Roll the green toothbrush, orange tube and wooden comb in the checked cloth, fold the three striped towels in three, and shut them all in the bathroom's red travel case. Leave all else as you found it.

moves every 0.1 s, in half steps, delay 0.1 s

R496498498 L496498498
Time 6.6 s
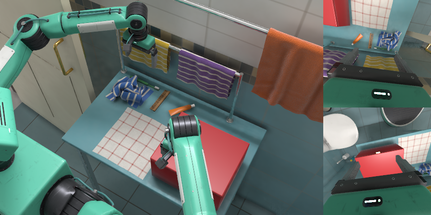C555 R514757376500600500415500553110e521711284 L477754486501600501415500553110e385714482

B500496500
B500484500
B500469500
B500457501
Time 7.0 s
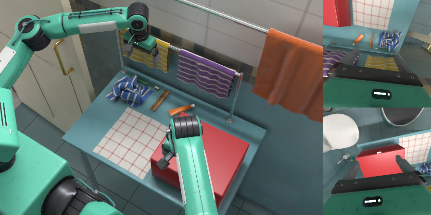C555 R517756374500600499415501553110e524712282 L480754485501600500415501553110e388714480

B500449501
B500447500
B500449500
B500456500
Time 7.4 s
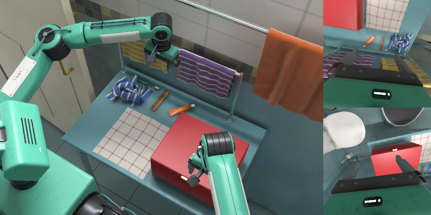C555 R537757362500600500415500552110e541712272 L500754472500600501415500553110e405714469

B500467500
B500482500
hold
hold
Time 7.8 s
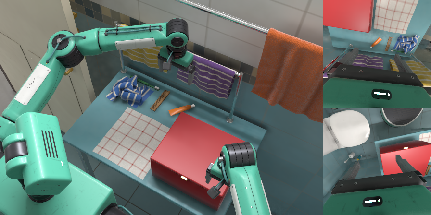C555 R547757356499600500415500552110e554711264 L510754466500600501415500552110e417714462

hold
hold
hold
hold
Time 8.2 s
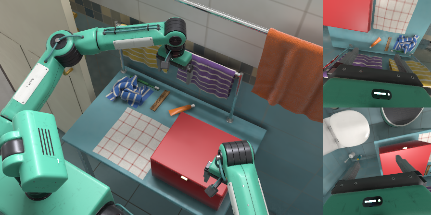C555 R546757356500600500415500552110e554712264 L509754467500600500415500552110e417714462

hold
hold
hold
hold
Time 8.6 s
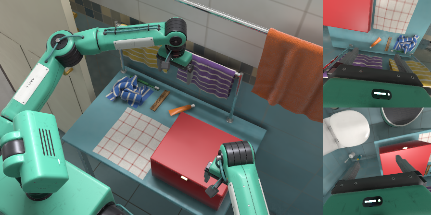C555 R546756356500600500415500552110e554711264 L509754467501600500415500552110e417714462

L488512508501500498495
L476530520503498499485
L465546533503498497500
L462558540503498497491
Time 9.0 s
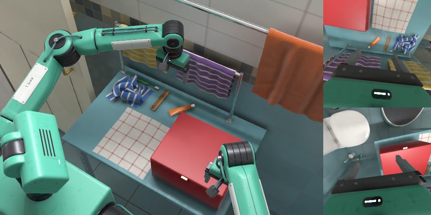C555 R546757356500600500415500552110e554712264 L507759469501600502414500552095e414716464

L462564540503498497500
L466566537505498498490e463528523
L471566535505498498500
L474566532503500497492
